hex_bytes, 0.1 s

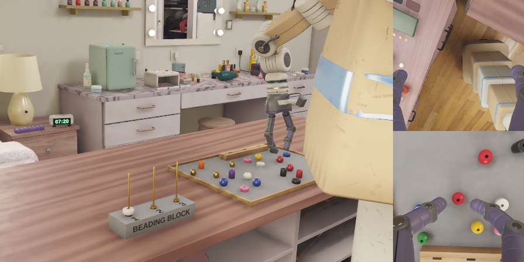R 246 356 1248, 11 98 -13, -75 0 -66, 29, tips 0 -23 146, 0 23 147. L -258 103 444, 0 100 0, 35 0 94, 126, tips 0 75 146, 0 -74 147. Base. Camera 410, 1 25 97, 100 -4 0

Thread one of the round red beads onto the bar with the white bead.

7FC802820800800800C4B800800800800800800800800800800800800000800800800800800800800800800
